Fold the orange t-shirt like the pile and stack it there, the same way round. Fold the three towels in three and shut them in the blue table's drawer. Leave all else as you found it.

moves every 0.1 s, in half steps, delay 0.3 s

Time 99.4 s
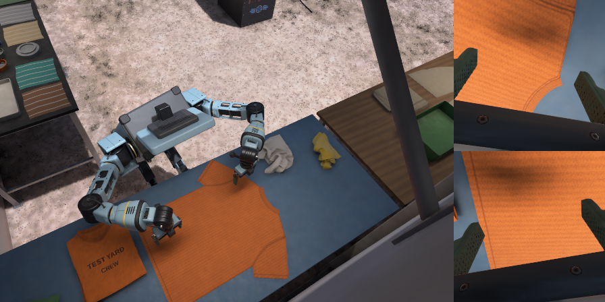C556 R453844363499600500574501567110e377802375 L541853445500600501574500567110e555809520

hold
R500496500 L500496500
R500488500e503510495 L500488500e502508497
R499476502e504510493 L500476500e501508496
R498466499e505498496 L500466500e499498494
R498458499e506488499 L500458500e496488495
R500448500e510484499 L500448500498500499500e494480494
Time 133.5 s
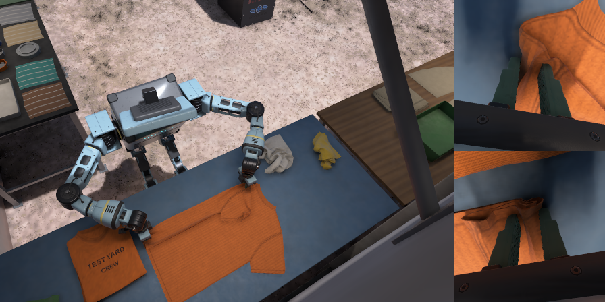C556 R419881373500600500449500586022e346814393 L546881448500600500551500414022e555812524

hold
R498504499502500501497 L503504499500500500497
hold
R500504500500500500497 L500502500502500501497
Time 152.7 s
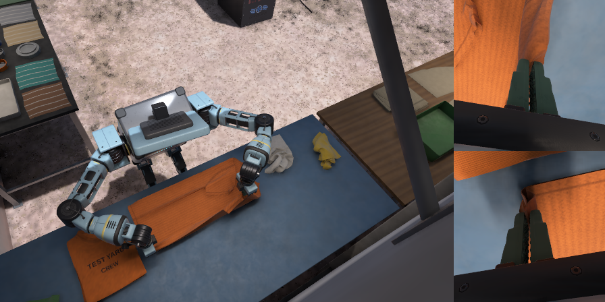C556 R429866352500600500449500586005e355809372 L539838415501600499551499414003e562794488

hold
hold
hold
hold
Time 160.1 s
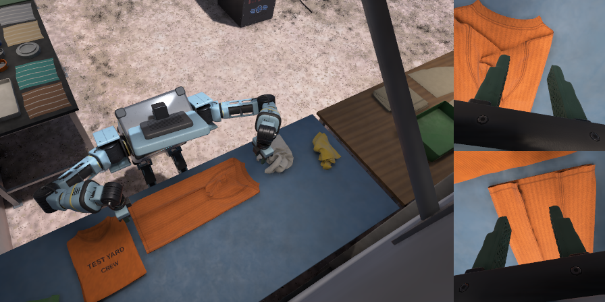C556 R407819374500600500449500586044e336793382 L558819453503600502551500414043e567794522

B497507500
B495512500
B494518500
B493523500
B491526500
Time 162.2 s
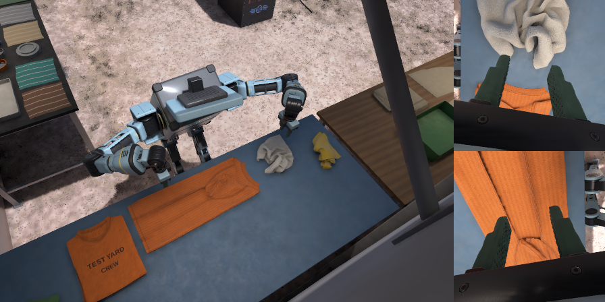C556 R443819418500600500449500586044e371793424 L595819497503600502552500414043e603794565

hold
hold
hold
hold
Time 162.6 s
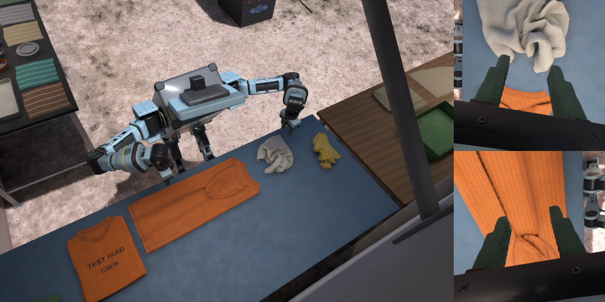C556 R445819420500600500449500586044e374793427 L596819498503600502552500414043e605794568

hold
hold
R519504496500506500500 L489504498500494500500
R542510494500516500500 L478510497500484500500
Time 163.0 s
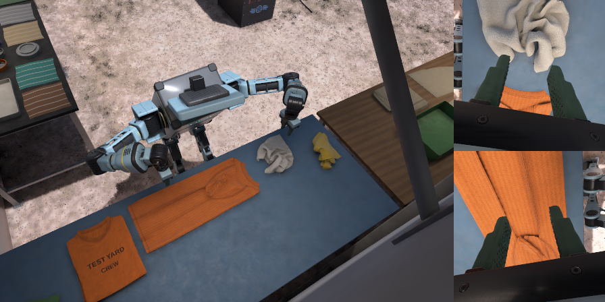C556 R445819419500600500449500586044e373794427 L596819498503600502552500414043e605794567

R568518492500524500500 L467518495499476502500
R586524489500530500500 L458524494499470502500
R595526491500532500500 L451526494499468502500
R594526492500534500500e581490475 L451526494499466502500
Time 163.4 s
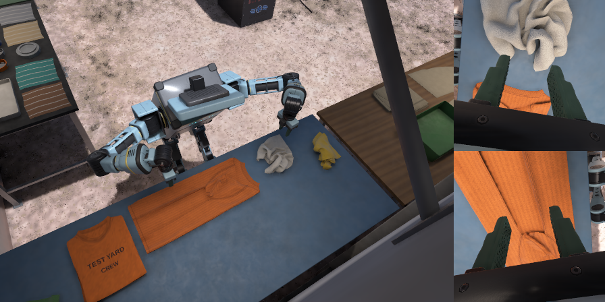C556 R451820419500600500456500590044e377793425 L593821498503600502558500419043e605794567

R592528496500534500500e580488481 L451528491499466502500
R593530497498534499500e582490485 L449530493499466502500
R593532501498534499500 L449532493497466501500
R593534504501536498500 L448534492496466502500
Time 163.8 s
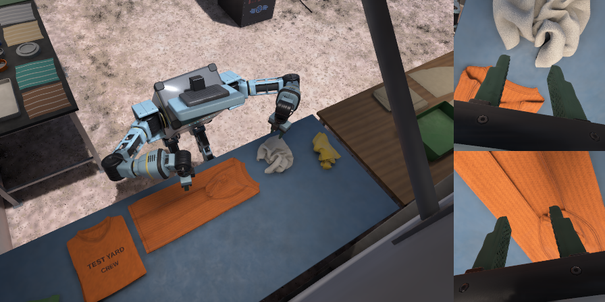C556 R471826417499600500479500598044e394791419 L582826496502600502576500436043e605795565

R591536507501536498500 L448536492498464503500
R590536509498534499500 L449536490499464502500e500496478
R588538512498534499500 L447538489499464502500
R587538517500536500500 L446538491499464502500
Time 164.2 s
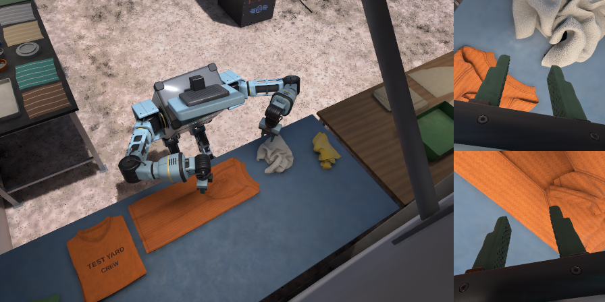C556 R491833418500600501506499600044e413790416 L571833495501600500590499457043e605795562

R585542520500536500500e582510513 L446540491499464502500
R584542522499536497500e577508517 L448540492499464502500
R583542523499536497500 L448544492499464502500
R583544523500536500500 L446546491500466500500
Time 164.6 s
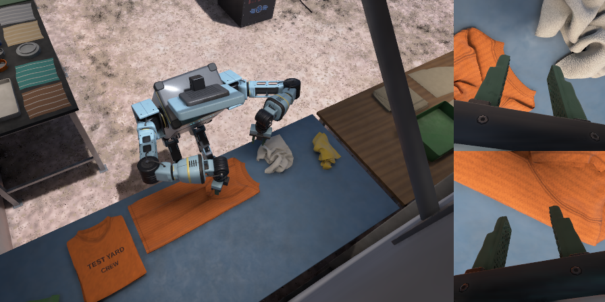C556 R510842421499600500532500595044e431792417 L559842492500600500599500484043e605795555

R582548525500534500500 L447546489500466500500e489504447
R579548528498534499500 L447548489499466502500e486504448
R578548530498534499500 L449548490499466502500
R577550532500534500500 L448550492499466502500
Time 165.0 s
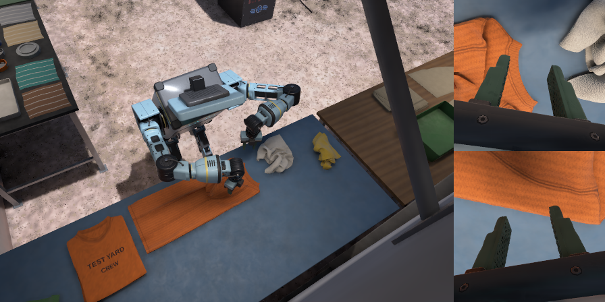C556 R528851427499600500556500583044e449796422 L548852490501600500600499510043e604797545

R576552533501532498500 L449550490500466500500
R571550535499530497500 L450548489500468500500
R555542529498526499500 L458540491499474502500
R539530521498520499500 L470530495499480502500
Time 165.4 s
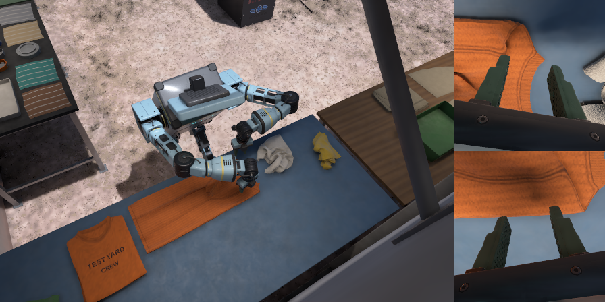C556 R545862434499600500575500566044e466802432 L536862488500600500594500535043e601799533

R521516512 L485516497
hold
R500500500500500500500
hold
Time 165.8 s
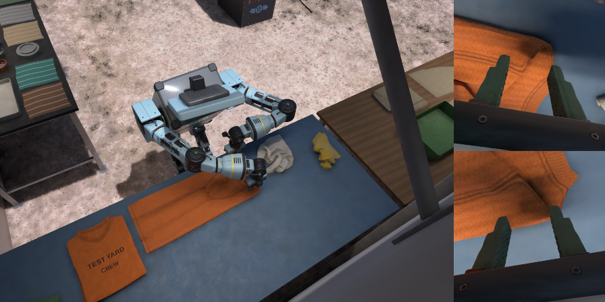C556 R556870440500600500586500551044e479809442 L529870486500600500586500551043e596804523

hold
hold
hold
hold
